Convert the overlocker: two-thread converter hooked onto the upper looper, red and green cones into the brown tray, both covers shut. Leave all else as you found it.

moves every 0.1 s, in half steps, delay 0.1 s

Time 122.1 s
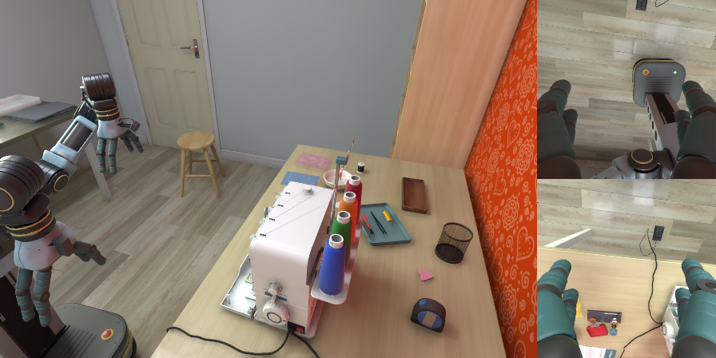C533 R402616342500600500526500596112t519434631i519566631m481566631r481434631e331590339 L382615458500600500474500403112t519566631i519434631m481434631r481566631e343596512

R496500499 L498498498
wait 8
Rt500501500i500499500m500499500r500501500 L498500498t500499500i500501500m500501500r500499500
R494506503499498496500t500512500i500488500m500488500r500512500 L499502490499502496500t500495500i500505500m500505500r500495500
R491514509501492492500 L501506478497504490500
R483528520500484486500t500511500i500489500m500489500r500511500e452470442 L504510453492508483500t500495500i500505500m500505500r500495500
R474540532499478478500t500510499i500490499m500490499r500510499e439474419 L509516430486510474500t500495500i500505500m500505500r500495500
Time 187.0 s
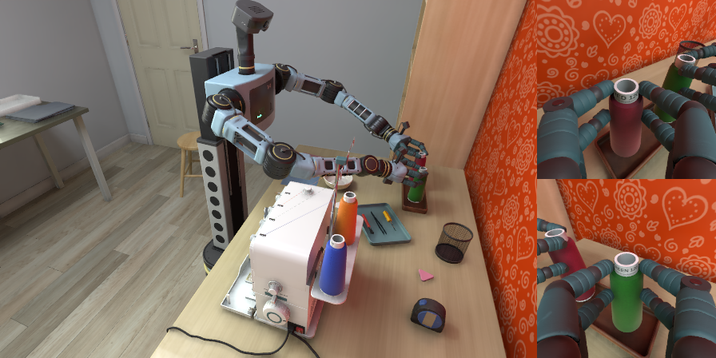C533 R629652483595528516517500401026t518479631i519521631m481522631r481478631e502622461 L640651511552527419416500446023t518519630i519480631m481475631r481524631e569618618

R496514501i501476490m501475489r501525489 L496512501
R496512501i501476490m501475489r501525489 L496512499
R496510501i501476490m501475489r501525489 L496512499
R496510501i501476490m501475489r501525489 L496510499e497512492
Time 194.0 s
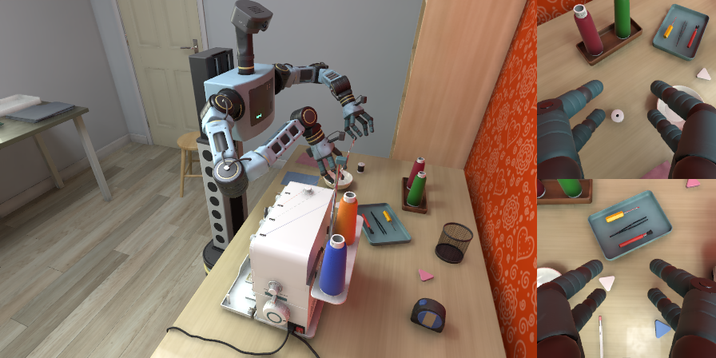C533 R553641472554582480465500406048t518468631i519532631m481533631r481468631e467622438 L591638541537572441416500446048t519533631i519468631m481467631r481533631e558604649

hold
R500500502 L498500500
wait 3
B499500500
B493498500
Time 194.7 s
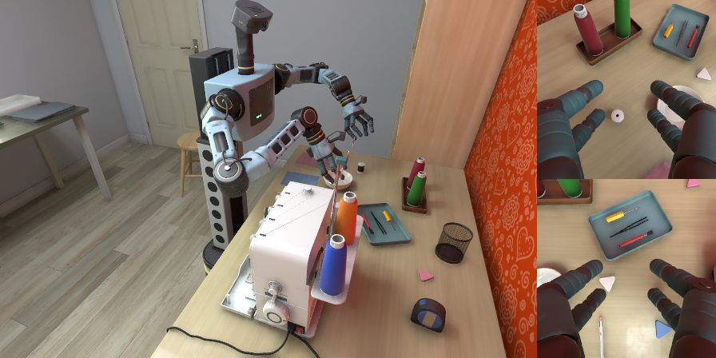C533 R553641472554582480465500406048t518468631i519532631m481533631r481468631e467622438 L591638541537572441416500446048t519533631i519468631m481467631r481533631e558604649

B482495500
B469491500
B458488501
B450486501
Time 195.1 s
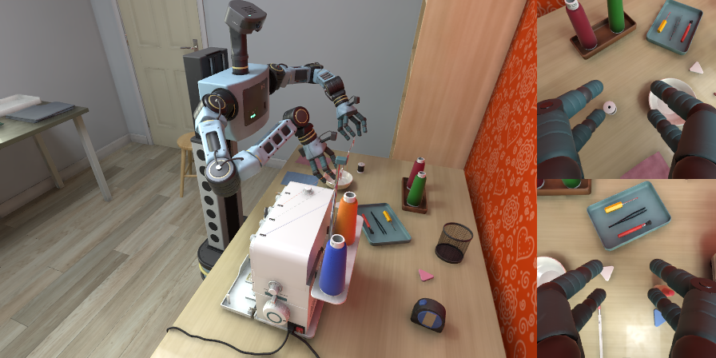C533 R544641474553582480465500406048t518468631i519532631m481533631r481468631e460622440 L582638543537572441416500446048t519533631i519468631m481467631r481533631e550604650

B444485500
B441484500
B442483501
B446484501
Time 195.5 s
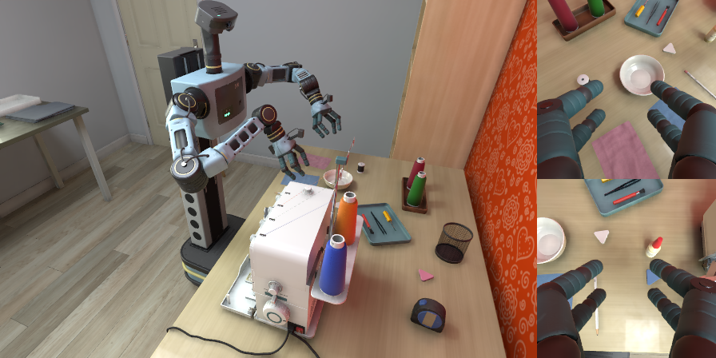C533 R521641479554582480465500406048t518468631i519532631m481533631r481468631e435622445 L559638548537572441416500446048t519533631i519468631m481467631r481533631e526604655

B451486500
B460489500
B471492501
B483495501
